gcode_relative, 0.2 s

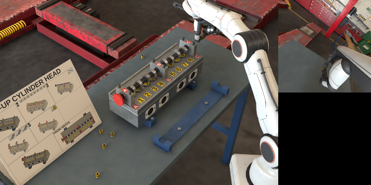R 271 -748 100, 1 -1 -100, -65 -76 0, 1, tips 24 49 155, 26 80 157, 9 63 90, -14 59 80, -31 59 73. Base. Camera 478 805 1178, 5 -73 -68, -100 -7 0

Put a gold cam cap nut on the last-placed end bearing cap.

G91 G1 X17.7 Y22.9 Z37.2 A0.4 B0.0 C5.8 S0.0
